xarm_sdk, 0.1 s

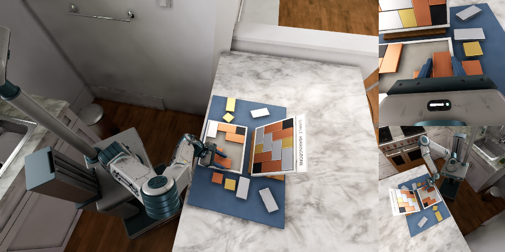R 500 -199 49, 60 -53 -60, -66 -75 0, 48. Base. Camera 242 -425 988, 19 45 -87, 89 -46 -4
arm.set_servo_cartesian([499.7, -199.2, 49.3, -179.8, -53.3, -41.4])
arm.set_gripper_position(374)
base.move(0.0, 0.0, 0.0)

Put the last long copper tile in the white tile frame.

arm.set_servo_cartesian([499.8, -198.5, 45.9, -179.7, -53.3, -41.6])
arm.set_gripper_position(289)
